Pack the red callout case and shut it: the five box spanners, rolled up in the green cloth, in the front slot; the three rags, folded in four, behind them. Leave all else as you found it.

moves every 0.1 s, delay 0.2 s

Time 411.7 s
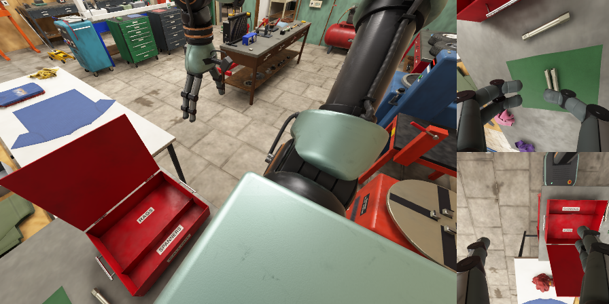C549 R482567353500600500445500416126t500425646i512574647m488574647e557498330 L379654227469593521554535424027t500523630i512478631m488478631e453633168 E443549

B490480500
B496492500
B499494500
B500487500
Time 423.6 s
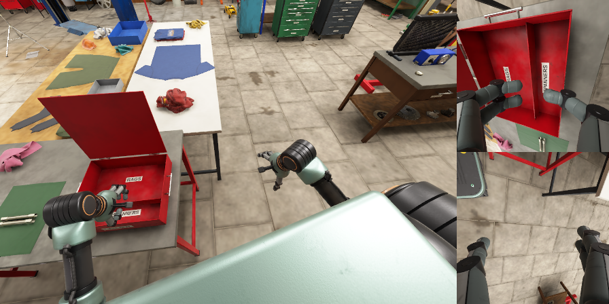C555 R539653334488594532469465588126t500425646i512574647m488574647e593620256 L401652300488593535497535406027t500523630i512478631m488478631e425631209 E480554

B508453537
B506464528
B504475520
B502487511
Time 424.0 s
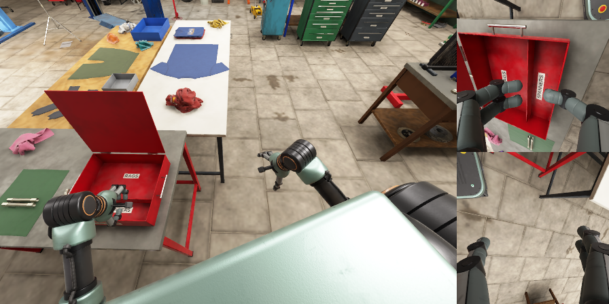C555 R538653333488594532469466589126t500425646i512574647m488574647e592620254 L401652299487593535497535406027t500523630i512478631m488478631e424631208 E480554

B502495507
B506493513
B513485526
B519477539
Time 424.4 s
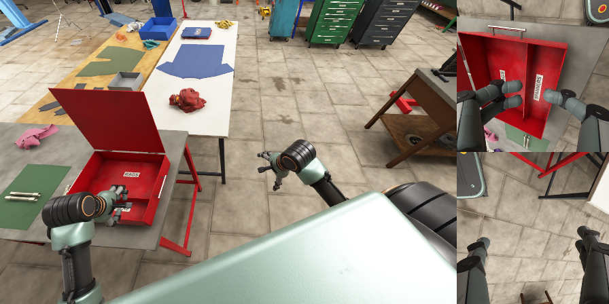C555 R539652334488594533468465588126t500425646i512574647m488574647e594620256 L402653300488593535497535407027t500523630i512478631m488478631e426631210 E480554

B525470550
B529465560
B533461568
B536459573
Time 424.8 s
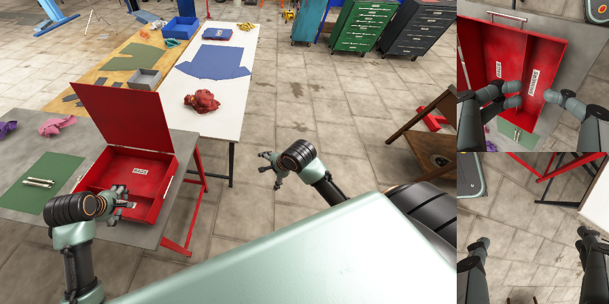C555 R539653334488594532469465588126t500425646i512574647m488574647e594620256 L402652300488593535497535407027t500523630i512478631m488478631e426631209 E480554

B537459574
B537459574
B535461570
B532463566
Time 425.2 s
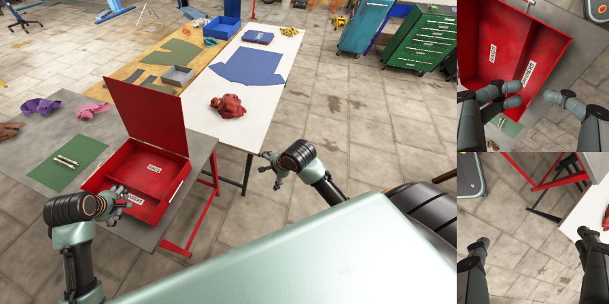C555 R539653334488594532469466588126t500425646i512574647m488574647e594620255 L402653300488593535497535406027t500523630i512478631m488478631e426631209 E480554

B528467558
B523472549
B518479538
B512487525
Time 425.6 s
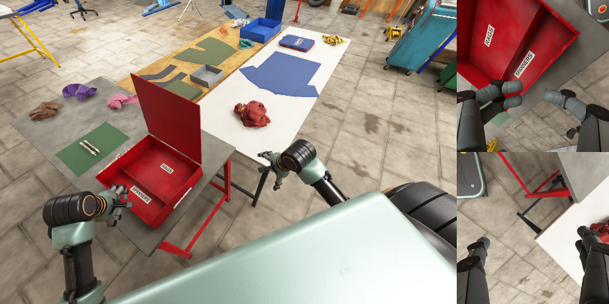C555 R539653333488594532469466589126t500425646i512574647m488574647e593620254 L401652299488593535497535406027t500523630i512478631m488478631e425631208 E480554

B505494512
B502495507
B505489515
B511479529
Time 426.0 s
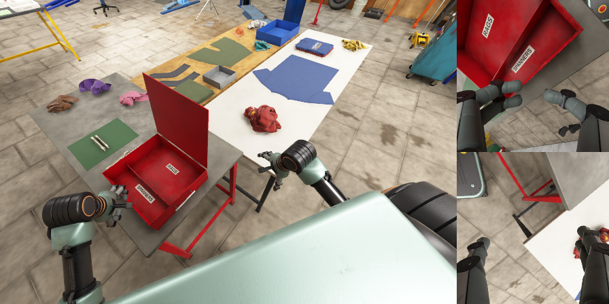C555 R539653333488594532469466589126t500425646i512574647m488574647e594620254 L402653299488593535497535406027t500523630i512478631m488478631e426631207 E480554

B516470542
B521462553
B525455563
B527451570
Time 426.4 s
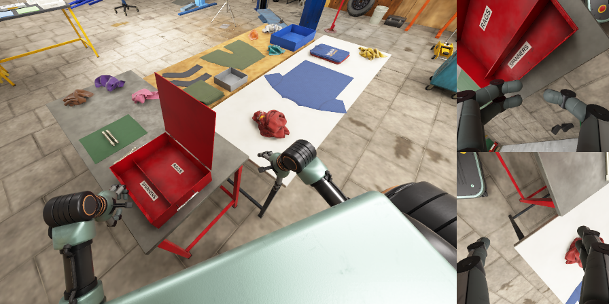C555 R540652334488594533469465588126t500425646i512574647m488574647e595620257 L402653300488593536497535407027t500523630i512478631m488478631e427631210 E480554

B529449574
B530448576
B529450573
B528452571
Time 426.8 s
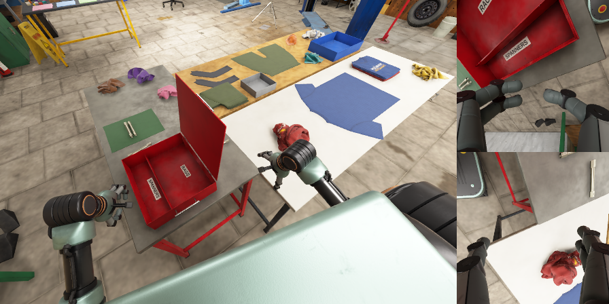C555 R539653334488594532469465588126t500425646i512574647m488574647e593620256 L401652300488593535497535406027t500523630i512478631m488478631e425631209 E480554

B526456565
B522461557
B517468546
B512476535
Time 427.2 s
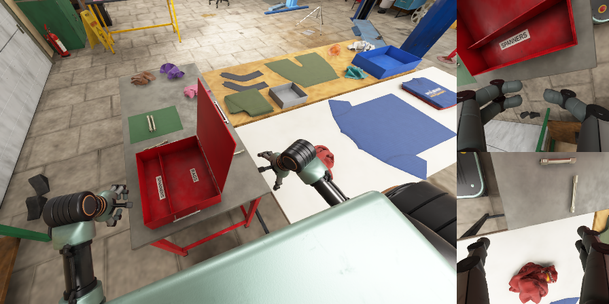C555 R539653333488594532469466589126t500425646i512574647m488574647e593620255 L401652299487593535497535406027t500523630i512478631m488478631e425631208 E480554

B507486521
hold
hold
hold
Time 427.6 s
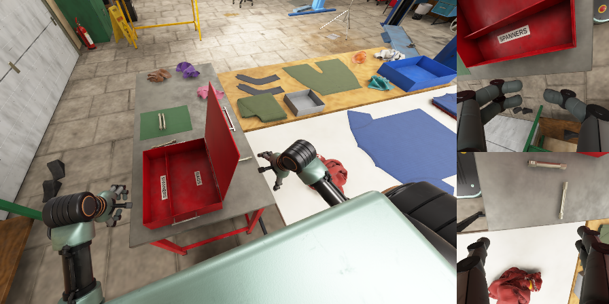C555 R539653333488594532469466589126t500425646i512574647m488574647e593620254 L401652299487593535497535406027t500523630i512478631m488478631e424631207 E480554

hold
hold
Rt500501500i500499500m500499500
R499503504499500500500t500509500i500491500m500491500
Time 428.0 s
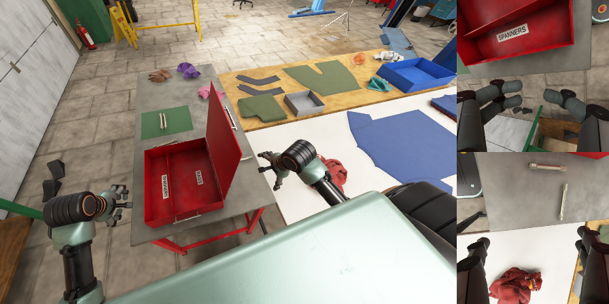C555 R539653334488594532468466588126t500425646i512574647m488574647e594620256 L402653300488593535497535406027t500523630i512478631m488478631e426631209 E480554

R496505508498501499500t500512500i500488500m500488500
R493508514497501499500t500511500i500489500m500489500
R490510518496501499500t500508499i500490499m500490499
R490512520495501498500t500506500i500489500m500489500
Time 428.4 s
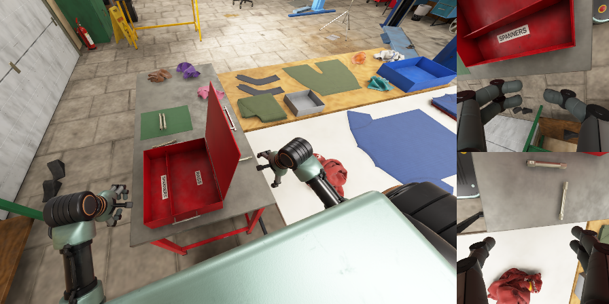C555 R538655338489595530469468590108t500437646i512562647m488562647e586624258 L402652300488593535497535406027t500523630i512478631m488478631e426631209 E480554

R490513520495501498500t500506500i500489500m500489500
R490513520496501498500t500506500i500488500m500488500
R490513519496501499500t500507499i500489495m500489495
R490513518495501499500t500508500i500489491m500489491
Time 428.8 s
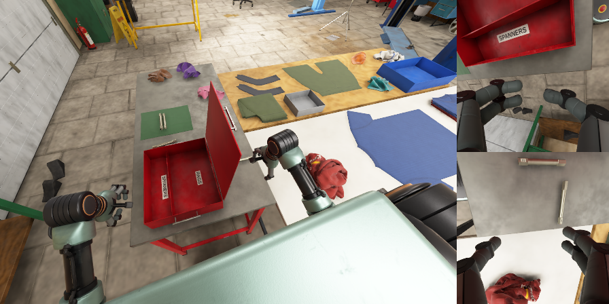C555 R533661346492597522470476592087t500444646i512548647m488548647e571629265 L402653300488593535497535406027t500523630i512478631m488478631e426631208 E480554

R489514519495501498500t500508500i500487485m500487485
R489514519496501498500t500509496i500489488m500489488
R489514519496501499500t500509492i500490493m500490493
R489514518496501499500t500509489i500490498m500490498
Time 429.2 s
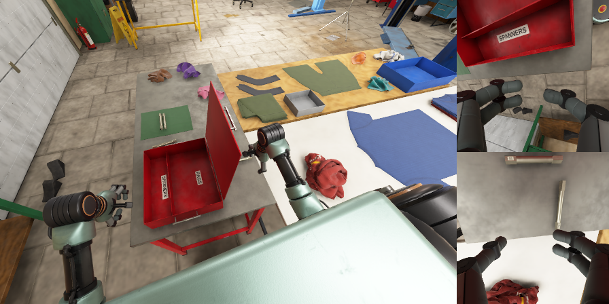C555 R529668355495599515471484594059t500455645i512531633m488531633e560630274 L402653300488593535497535406027t500523630i512478631m488478631e426631208 E480554

R490513518496501498500t500512488i500495500m500495500
R488513518496501499500t500510492i500495500m500495500
R487513519496501499500t500508496
R486514518496501499500t500506499
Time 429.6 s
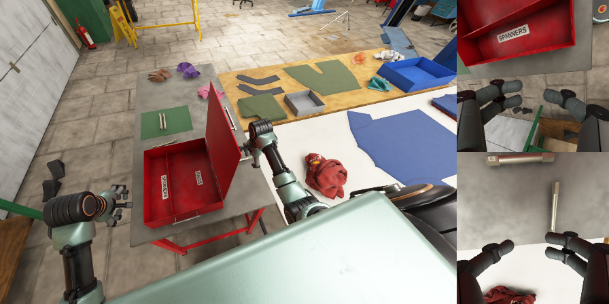C555 R524674363497600508472491596037t500469631i512523631m488523631e552627284 L402653300488593535497535406027t500523630i512478631m488478631e426631208 E480554

R487515518497501498500t500505500
R488516515497501498500t500504500
R490516513497501499500t500505498i500498499m500498499
R493516509498501500500t500501499
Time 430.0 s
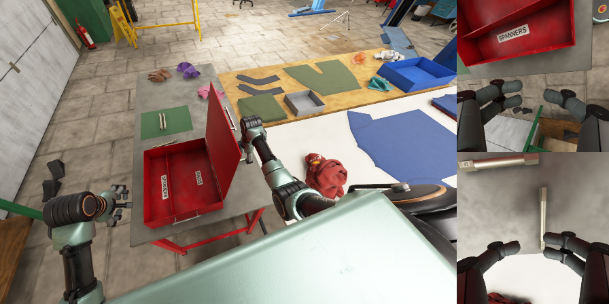C555 R518681371499600502473498596029t500475630i512521631m488521631e544622294 L402653299488593535497535406027t500523630i512478631m488478631e426631208 E480554

R496516505t500503499i500497499m500497499
R498513502500500500500t500500501i500501501m500501501
R499509501
hold
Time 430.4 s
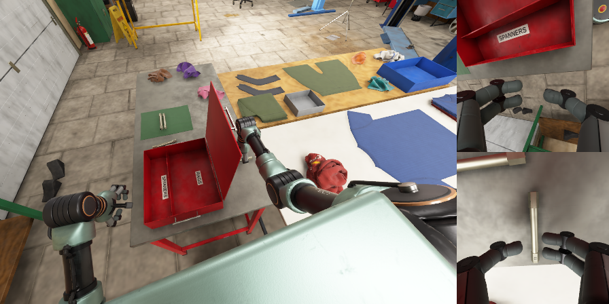C555 R516689374500600499474500596024t500478629i512519630m488519630e540618299 L402653299488593535497535406027t500523630i512478631m488478631e426631208 E480554

R500501499i500501500m500501500
R500499499
hold
hold
hold
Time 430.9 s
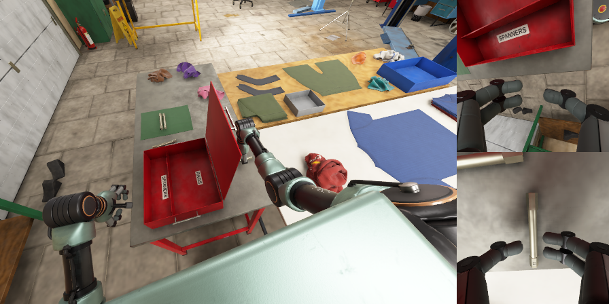C555 R515690374500600500474500596026t500478630i512521631m488521631e540618300 L402653299488593535497535406027t500523630i512478631m488478631e426631208 E480554

hold
R501499499
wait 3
R501501499
R500504499
R499506499501501500500
R499508499
R500510498500501500500
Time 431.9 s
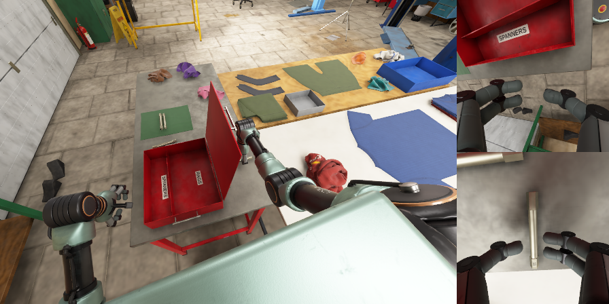C555 R515691374500600500474500597026t500478630i512521631m488521631e540618300 L402653299488593535497535406027t500523630i512478631m488478631e426631208 E480554

R499510499500501500500
R500508499
R500507499
R501505499
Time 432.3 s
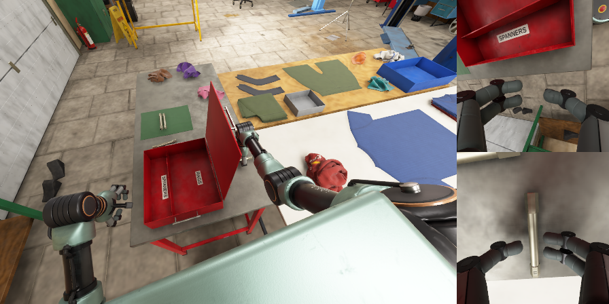C555 R515696374500600500475500597026t500478630i512521631m488521631e539617301 L402653299488593535497535406027t500523630i512478631m488478631e426631208 E480554

R500503499
hold
hold
R501500499t500504500i500496500m500496500
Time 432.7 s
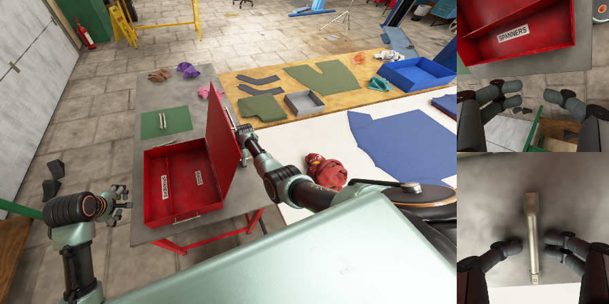C555 R515698374500600500475500597026t500478630i512521631m488521631e539616302 L402653299488593535497535406027t500523630i512478631m488478631e426631208 E480554

Rt500505500i500495500m500495500
Ri500495500m500495500
Rt500503500i500495500m500495500
Rt500502500i500495500m500495500
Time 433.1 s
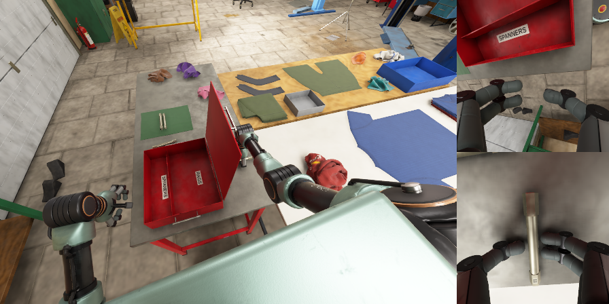C555 R515698374500600500475500597017t500482629i512517630m488517630e539616302 L402653299488593535497535406027t500523630i512478631m488478631e426631208 E480554

Rt500498500i500495500m500495500
Rt500500499i500500499m500500499
Rt500502498i500499499m500499499
Ri500500499m500500499
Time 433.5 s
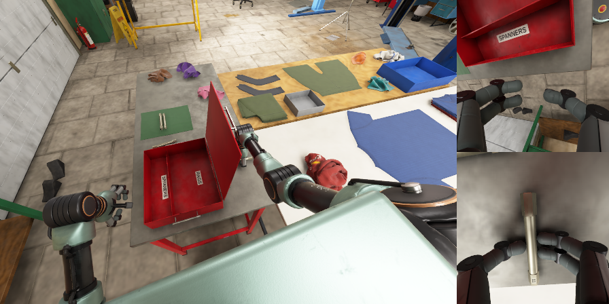C555 R515698374500600500475500597015t500481629i512513631m488513631e539616302 L402653299488593535497535406027t500523630i512478631m488478631e426631208 E480554

Rt500504499i500498500m500498500
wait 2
Ri500497499m500497499
R500499499
R500497499
R500494499
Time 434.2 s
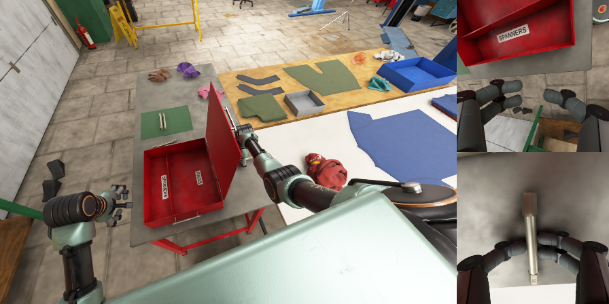C555 R515698374500600500475500597013t500483629i512514630m488514630e539616302 L402653299488593535497535406027t500523630i512478631m488478631e426631208 E480554

R500491499
R501490498
R501490498t500503499i500497499m500497499
R501489499
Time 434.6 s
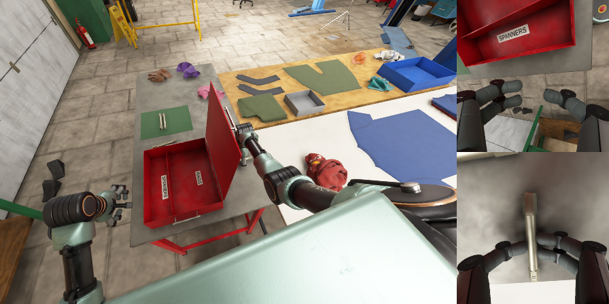C555 R515696374500600500475500597011t500484629i512513630m488513630e539617300 L402653299488593535497535406027t500523630i512478631m488478631e426631208 E480554

R500489500
R500490500
R500494499t500504498
hold
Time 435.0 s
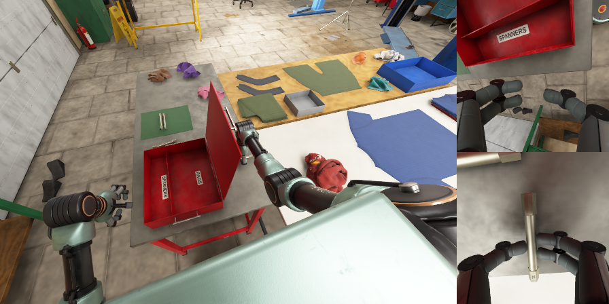C555 R515692374500600500475500597011t500484629i512512630m488512630e539618299 L402653299488593535497535406027t500523630i512478631m488478631e426631208 E480554

hold
R501498499
hold
R501498498
